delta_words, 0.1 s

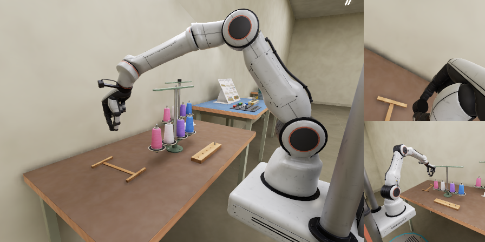R -312 255 816, -1 100 1, -72 -1 70, 12, tips 21 43 176, 22 90 178, 10 64 89, -15 61 79, -31 59 72. Base. Camera 458, 1 27 96, 100 -3 0

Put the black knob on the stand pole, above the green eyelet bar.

R right 26 up 41 away 24 cw 5 tipright 1 close 12t502518495i502482495m500500500r500500500l501500500 B500500500
